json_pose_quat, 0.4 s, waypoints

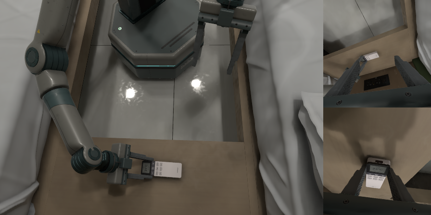R 626 -578 24, 43 43 -79, -69 72 1, 53. L 577 -244 312, 26 -45 -85, 86 50 0, 90. Camera 751 -549 849, -31 19 -93, 67 74 -7
{"right": {"position": [0.626, -0.578, 0.024], "rotation": [0.297, -0.354, 0.878, 0.124], "gripper": 0.053}, "left": {"position": [0.577, -0.244, 0.312], "rotation": [0.236, 0.480, 0.834, -0.135], "gripper": 0.090}}

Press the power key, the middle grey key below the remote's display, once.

{"right": {"position": [0.625, -0.577, 0.018], "gripper": 0.042}}
